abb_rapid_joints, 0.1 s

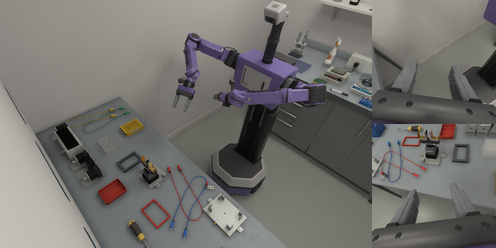R joints 122 50 62 109 61 50 35, 620 -144 1110, 69 28 -67, 37 -93 0, 60. L joints 131 32 54 109 12 -55 87, 391 -44 1124, -30 -74 -59, -75 57 -33, 60. Torso joints 776. Base. Camera 1263 613 1933, -49 -53 -69, -75 66 3
T_ROB_R: MoveAbsJ [121.8,49.5,62.4,108.8,61.2,50.5,34.5], vmax, fine, tool0;
T_ROB_R: g_MoveTo 60.0;
T_ROB_L: MoveAbsJ [130.5,32.1,54.5,109.3,12.3,-55.4,86.8], vmax, fine, tool0;
T_ROB_L: g_MoveTo 60.0;
Set_torso [776.5];
Set_base [0.0,0.0,0.0];

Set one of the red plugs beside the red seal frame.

T_ROB_R: MoveAbsJ [121.8,49.6,62.4,108.8,61.3,50.4,34.5], vmax, fine, tool0;
T_ROB_L: MoveAbsJ [128.9,23.7,52.6,103.3,21.3,-58.5,102.1], vmax, fine, tool0;
